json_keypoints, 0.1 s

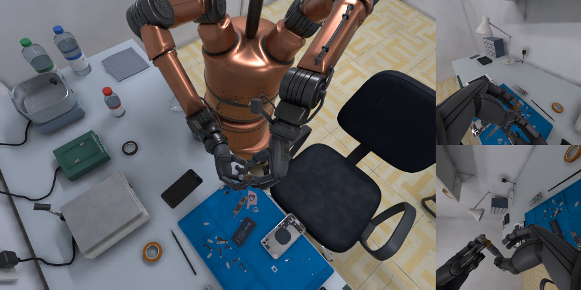R 652 15 237, 37 78 50, 83 -3 -56, 27, tips 13 20 104, 20 59 105, 5 59 105, -9 34 56. L 674 17 279, 25 -62 -74, -88 -47 10, 8, tips 13 -24 105, 21 -45 106, 5 -46 105, -9 -36 49. Camera 874 -42 793, -47 -3 -88, -13 99 3
{"right": {"points": [608.0, -79.4, 177.7, 633.1, 15.5, 250.6, 671.6, 13.9, 224.4], "thumb": [12.6, 19.5, 104.4], "index": [19.8, 58.6, 105.4], "middle": [5.1, 58.9, 105.0], "ring": [-8.5, 33.8, 56.0]}, "left": {"points": [644.0, 91.2, 367.9, 661.9, 9.9, 280.3, 686.9, 23.3, 277.6], "thumb": [13.3, -24.3, 105.0], "index": [21.3, -44.6, 105.7], "middle": [4.8, -46.2, 105.1], "ring": [-8.8, -35.6, 48.6]}}

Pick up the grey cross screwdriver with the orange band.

{"right": {"points": [607.7, -80.3, 177.8, 632.6, 14.7, 250.7, 671.8, 13.0, 224.2], "thumb": [12.7, 19.1, 104.7], "index": [19.8, 58.8, 105.5], "middle": [5.1, 59.3, 105.5], "ring": [-8.5, 33.1, 55.5]}, "left": {"points": [643.9, 90.8, 367.8, 665.4, 11.6, 279.8, 683.0, 21.0, 277.9], "thumb": [15.3, -35.2, 102.1], "index": [19.1, -38.0, 103.1], "middle": [4.6, -42.1, 103.2], "ring": [-8.7, -34.9, 49.2]}}
